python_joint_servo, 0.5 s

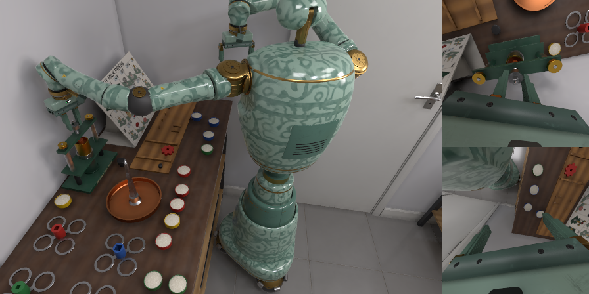R joints 132 -17 -85 87 -87 104 -109, 236 159 374, 0 -1 -100, 0 100 -1, 110. L joints 110 106 -85 53 122 -130 32, 135 795 244, -1 -1 -100, -64 77 0, 28. Torso joints 379. Base. Camera -792 538 892, 71 -23 -67, -28 -96 4
right.servo_j([2.311, -0.289, -1.488, 1.520, -1.512, 1.823, -1.903])
right.gripper.move(0.110)
left.servo_j([1.926, 1.852, -1.490, 0.933, 2.122, -2.265, 0.558])
left.gripper.move(0.028)
torso.move(0.379)
base.move(0.000, 0.000, 0.000)

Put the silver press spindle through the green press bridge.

right.servo_j([2.324, -0.291, -1.482, 1.506, -1.508, 1.837, -1.917])
left.servo_j([1.956, 1.858, -1.539, 0.938, 2.106, -2.229, 0.356])
left.gripper.move(0.001)
torso.move(0.374)
